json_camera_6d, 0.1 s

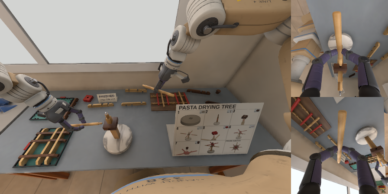R 61 -37 477, -24 56 79, -55 60 -59, 6, tips 0 -11 145, 0 12 145. L -296 128 453, 35 65 67, -9 -69 72, 6, tips 0 12 145, 0 -11 146. Base. Camera 613, 0 -70 -71
{"right": {"position": [0.061, -0.037, 0.477], "rotation": [0.803, 0.573, -0.165, -0.547, 0.597, -0.588], "gripper": 0.006, "thumb": [0.000, -0.011, 0.145], "index": [0.000, 0.012, 0.145]}, "left": {"position": [-0.296, 0.128, 0.453], "rotation": [-0.933, 0.309, 0.183, -0.089, -0.692, 0.717], "gripper": 0.006, "thumb": [0.000, 0.012, 0.145], "index": [0.000, -0.011, 0.146]}, "base": [0.000, 0.000, 0.000]}

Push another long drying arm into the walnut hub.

{"right": {"position": [0.030, 0.000, 0.462], "rotation": [0.880, 0.472, -0.051, -0.385, 0.646, -0.659], "gripper": 0.000, "thumb": [0.000, 0.006, 0.137], "index": [0.000, -0.014, 0.131]}, "left": {"position": [-0.297, 0.129, 0.459], "rotation": [-0.934, 0.261, 0.245, -0.019, -0.718, 0.696], "gripper": 0.000, "thumb": [0.000, -0.005, 0.136], "index": [0.000, 0.015, 0.132]}, "base": [0.000, 0.000, 0.001]}
